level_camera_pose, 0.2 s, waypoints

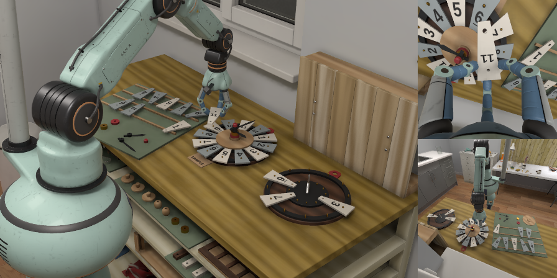R 26 853 1616, 0 100 2, -63 -2 77, 38, tips 0 -27 145, 26 14 146, -22 12 145. Base. Camera 974, 0 51 86, 100 0 0
R506713654500600502437498577038t500500500i500500500m500500500 B500500500

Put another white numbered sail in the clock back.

R517714647500600502437499577023t500509497i487491494m510496496
